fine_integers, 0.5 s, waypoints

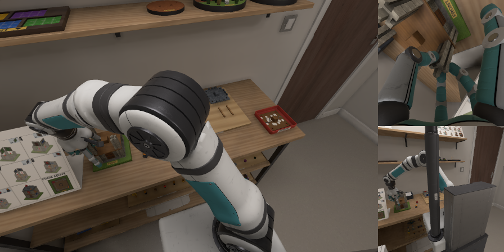R 505 430 145, 31 1 -95, -4 100 0, 23, tips 0 -19 146, 89 -29 145, 12 16 146, -11 16 146, -90 -29 145. Base. Head -18 49. Camera 16 166 716, 62 -20 -76, -30 -95 0
50494,42994,14513,-640,28229,42,2252,0,-1887,14633,8900,-2897,14514,1155,1601,14601,-1073,1589,14631,-8951,-2919,14459,0,0,0,-3086,8620

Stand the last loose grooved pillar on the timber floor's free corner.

50498,42978,14328,-637,28229,39,757,0,-1195,14335,8868,-2881,14530,948,998,14398,-1000,1055,14418,-8992,-2937,14461,-21,-17,0,-3062,8613
